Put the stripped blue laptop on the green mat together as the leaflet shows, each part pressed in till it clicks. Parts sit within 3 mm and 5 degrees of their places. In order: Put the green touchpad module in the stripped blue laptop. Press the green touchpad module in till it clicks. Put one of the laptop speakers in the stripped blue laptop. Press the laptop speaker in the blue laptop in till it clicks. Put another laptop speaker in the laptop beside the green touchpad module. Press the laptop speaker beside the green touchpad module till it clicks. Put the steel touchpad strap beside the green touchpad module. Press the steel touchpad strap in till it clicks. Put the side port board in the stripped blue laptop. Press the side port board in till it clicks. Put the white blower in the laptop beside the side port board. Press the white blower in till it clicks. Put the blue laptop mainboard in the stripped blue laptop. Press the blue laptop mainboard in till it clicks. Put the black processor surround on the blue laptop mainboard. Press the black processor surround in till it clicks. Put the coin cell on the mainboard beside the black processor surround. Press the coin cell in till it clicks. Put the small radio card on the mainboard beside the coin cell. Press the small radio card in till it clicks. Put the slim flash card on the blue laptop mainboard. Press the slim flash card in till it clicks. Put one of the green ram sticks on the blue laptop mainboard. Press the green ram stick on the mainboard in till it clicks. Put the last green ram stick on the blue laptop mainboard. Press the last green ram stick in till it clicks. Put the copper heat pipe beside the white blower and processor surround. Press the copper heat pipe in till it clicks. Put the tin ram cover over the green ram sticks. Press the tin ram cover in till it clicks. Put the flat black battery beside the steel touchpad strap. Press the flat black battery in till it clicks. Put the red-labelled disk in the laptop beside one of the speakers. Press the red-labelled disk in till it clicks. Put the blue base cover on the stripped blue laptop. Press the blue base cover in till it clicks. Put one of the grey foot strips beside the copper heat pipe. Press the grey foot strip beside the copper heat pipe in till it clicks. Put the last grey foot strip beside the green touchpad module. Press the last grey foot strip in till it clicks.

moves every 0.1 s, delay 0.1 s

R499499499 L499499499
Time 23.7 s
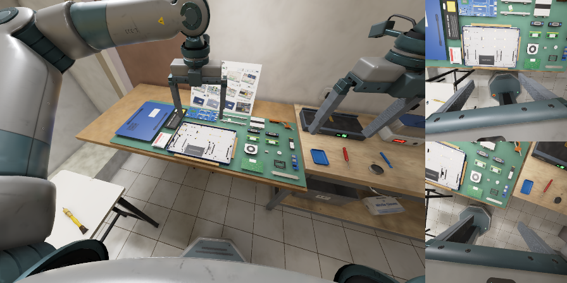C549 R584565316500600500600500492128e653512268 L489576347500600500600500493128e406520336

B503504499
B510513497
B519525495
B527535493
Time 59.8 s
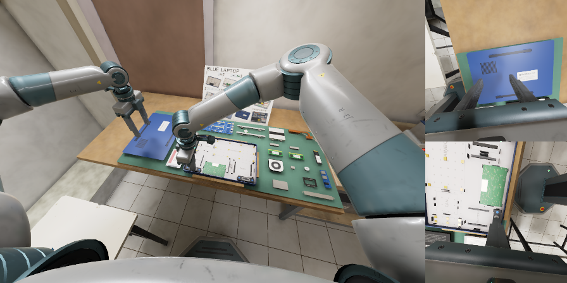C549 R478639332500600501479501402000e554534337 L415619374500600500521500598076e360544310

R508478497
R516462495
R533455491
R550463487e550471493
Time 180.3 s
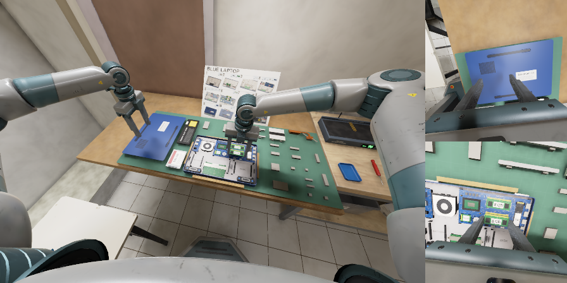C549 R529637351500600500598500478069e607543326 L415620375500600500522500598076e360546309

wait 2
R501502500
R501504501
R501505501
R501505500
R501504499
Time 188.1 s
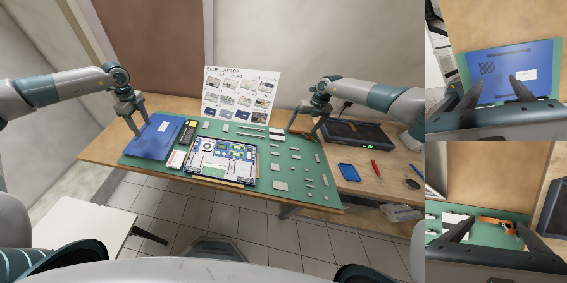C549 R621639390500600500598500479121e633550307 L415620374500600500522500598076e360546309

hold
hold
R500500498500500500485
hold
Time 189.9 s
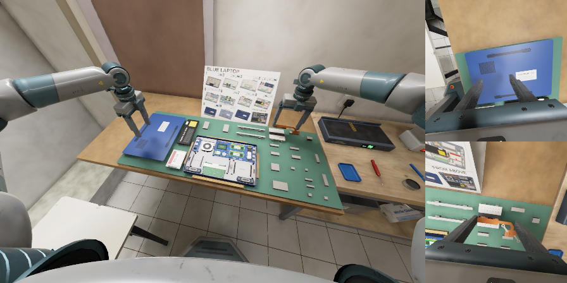C549 R590626386501600500598500479108e628540312 L415620374500600500522500598076e360546309

R429499489
R429499489
R429499488
R429499489
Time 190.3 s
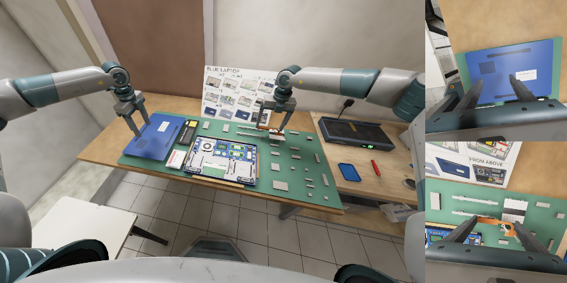C549 R570626383501600500598499479108e621539317 L415620374500600500522500598076e360546309

R429499489e459497523
R429499489
R430499489
R430499489
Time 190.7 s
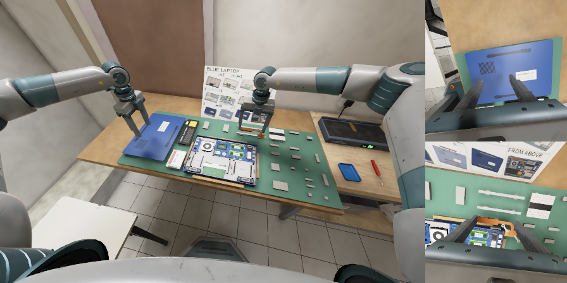C549 R544626380501600500598499479108e605538326 L415620374500600500522500598076e360546309

R430499489
R431499489
R433500489
R438504490e450505513
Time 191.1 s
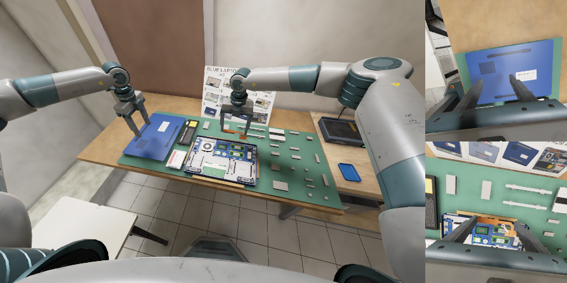C549 R524626377501600500598499479108e593539331 L415620374500600500522500598076e360546309

R446508491e453508511
R459515493e462511508
R472520495
R485521497
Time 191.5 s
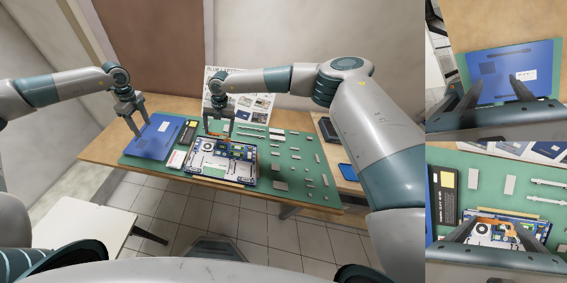C549 R504630374501600500598499479108e576541335 L415620374500600500522500598076e361546309

R494519498
R499512499
hold
hold
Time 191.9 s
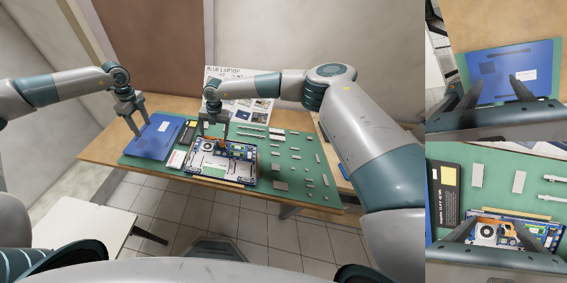C549 R502636374500600500598500479108e574545335 L416620374500600500522500598076e361546309

hold
hold
hold
hold
R502499499
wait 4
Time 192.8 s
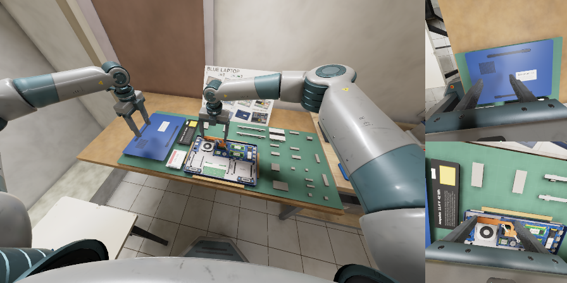C549 R502636374500600500598500479108e574545335 L415620374500600500522500598076e361546309

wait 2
R501502499
R502505499
R502507499
R501507499
R501505499
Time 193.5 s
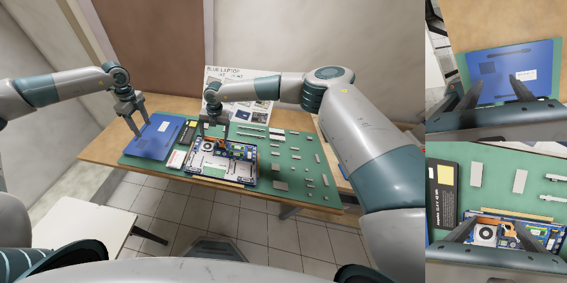C549 R502638374500600500598500479108e574546335 L415620374500600500522500598076e361546309

R501504499
hold
R501501499500500500505
hold
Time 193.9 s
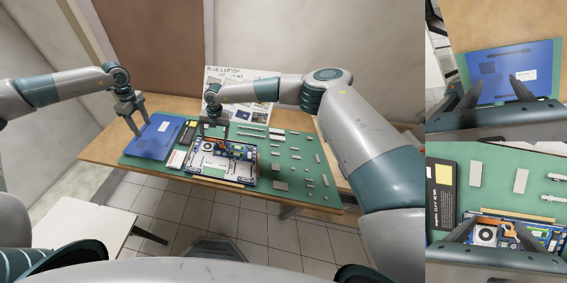C549 R502639374500600500598500479108e574547335 L415620374500600500522500598076e361546309

hold
hold
R501498499
R501495499
R501492499
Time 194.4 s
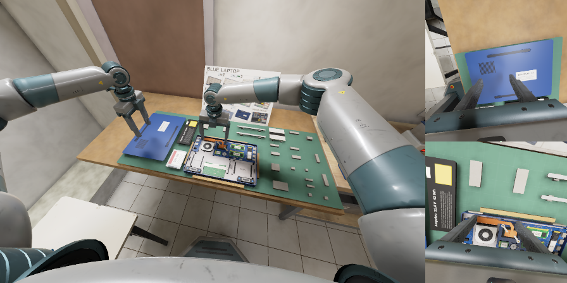C549 R502639374500600500598500479113e574547335 L415620374500600500522500598076e361546309

R501492499
R502495497500501500460
R508497491500501500460
R516498484500500500460
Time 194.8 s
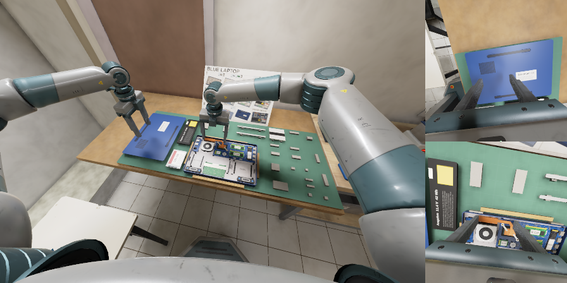C549 R503638373500600500598500478073e575546335 L415620374500600500522500598076e361546309

R523499479500500500460
R525499477500500500460
R523499479500500500467
R519500482
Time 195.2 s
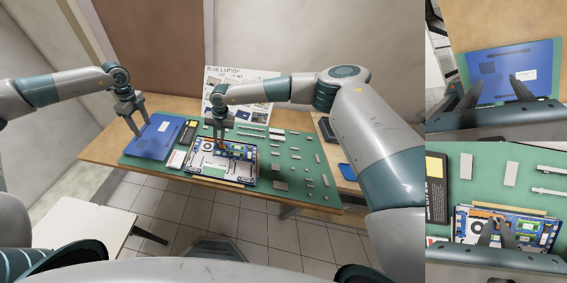C549 R509637368500600500598500478005e582544334 L415620374500600500522500598076e361546309

R513503488500500500500
R507508493
R503512496
R501514498
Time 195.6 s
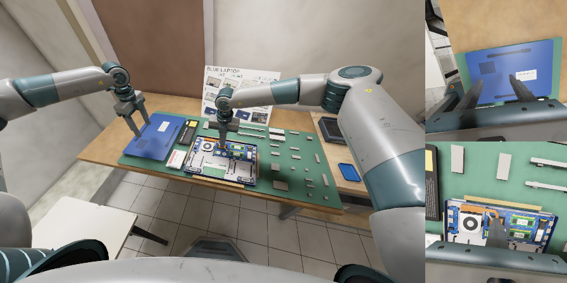C549 R512639365500600501598500478000e587544333 L415620375500600500522500598076e361546310

R501518498
R502522498
hold
hold
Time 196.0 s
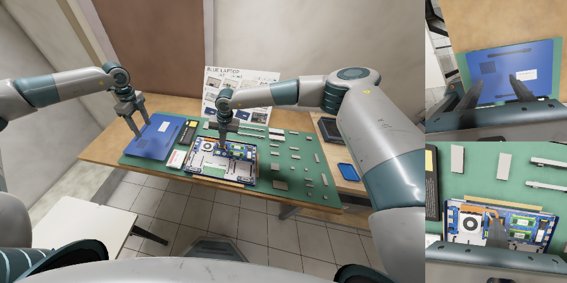C549 R512639366500600501598500478000e587546334 L415620375500600500522500598076e361546311

R502521498499500500500
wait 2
R502510497
R503497498e500496500
R507481499e505485498
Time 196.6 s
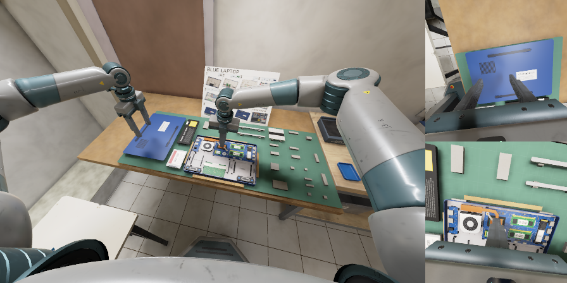C549 R512639366500600501598501478000e587546334 L415620376500600500522500598076e361547311

R515466501e513476495
R530458506
R546463511500500500511
R558477516500500500500
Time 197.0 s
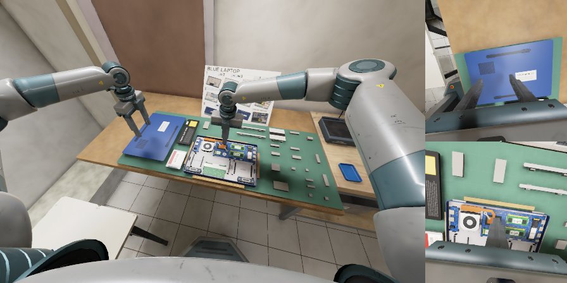C549 R518630366500600500598500478000e595538330 L415620374500600500522500598076e361546309

R565488519500500500524
R567496520
R568498520500500500516
R568499520e535503482
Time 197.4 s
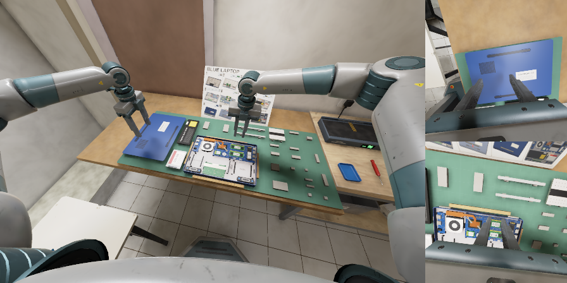C549 R538626372500600500598500478042e609538324 L415620374500600500522500598076e360546309

R569499519500500500517e531502483
R569499520
R569500520500500499516
R567500520
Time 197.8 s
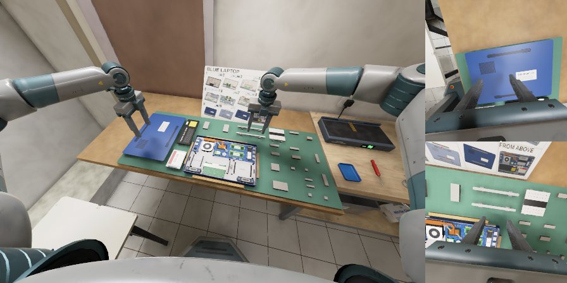C549 R557626378499600500598501479061e617538320 L415620374500600500522500598076e360546309

R565501519501500499513
R560504517
R553508514
R540515511
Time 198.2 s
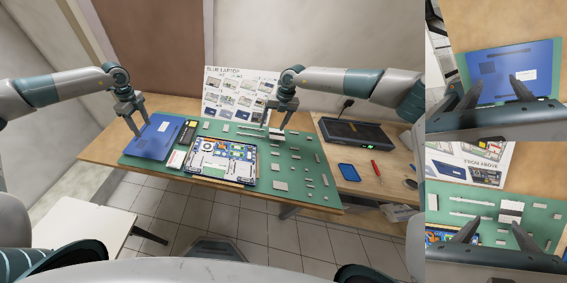C549 R580627386500600500598500479090e625541314 L415620374500600500522500598076e360546309

R528520508500500500500
R516521504
R507519501
R503512500
